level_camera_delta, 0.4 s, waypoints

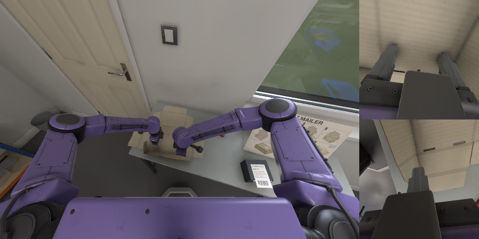R 15 674 249, 0 100 7, 18 -7 98, 0. L -146 753 350, 0 100 0, -18 0 -98, 76. Base. Head 0 55. Camera 768, 0 82 57, 100 0 0

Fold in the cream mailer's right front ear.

R510529425512500499500 L500514499500500500501 B500500500
